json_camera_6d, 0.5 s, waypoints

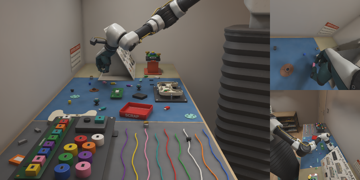R -155 -81 1241, 0 95 31, -59 -25 77, 4, tips 17 33 106, 18 61 108, 7 43 74, -10 40 66, -21 39 59. Base. Camera 372, 0 -95 -31
{"arm": {"position": [-0.155, -0.081, 1.241], "rotation": [-0.808, 0.186, -0.560, -0.590, -0.247, 0.769], "gripper": 0.004, "thumb": [0.017, 0.033, 0.106], "index": [0.018, 0.061, 0.108], "middle": [0.007, 0.043, 0.074], "ring": [-0.010, 0.040, 0.066], "little": [-0.021, 0.039, 0.059]}, "base": [0.000, 0.000, 0.000]}

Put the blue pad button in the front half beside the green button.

{"arm": {"position": [-0.205, -0.069, 1.262], "rotation": [-0.537, 0.263, -0.802, -0.844, -0.165, 0.511], "gripper": 0.004, "thumb": [0.017, 0.032, 0.107], "index": [0.018, 0.061, 0.107], "middle": [0.007, 0.043, 0.074], "ring": [-0.010, 0.041, 0.066], "little": [-0.022, 0.039, 0.059]}, "base": [0.000, 0.000, 0.000]}
